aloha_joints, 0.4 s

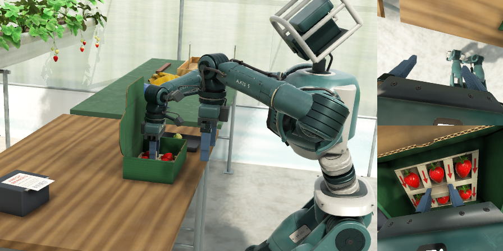R joints 94 6 -101 67 -82 82 -121, 525 9 43, 0 0 -100, -2 100 0, 39. L joints 15 107 7 122 116 -100 33, 302 379 216, 0 0 -100, 0 -100 0, 110. Torso joints 316. Base. Camera 150 1633 643, 15 -95 -28, -98 -18 5
[0.261, 1.860, 0.131, 2.129, 2.026, -1.745, 0.580, 1.00, 1.644, 0.099, -1.762, 1.164, -1.426, 1.430, -2.110, 0.36, 0.316, 0.000, 0.000, 0.000]

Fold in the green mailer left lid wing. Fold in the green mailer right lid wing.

[0.261, 1.860, 0.131, 2.129, 2.026, -1.745, 0.580, 1.00, 1.644, 0.101, -1.760, 1.166, -1.425, 1.428, -2.110, 0.53, 0.316, 0.000, 0.000, 0.000]
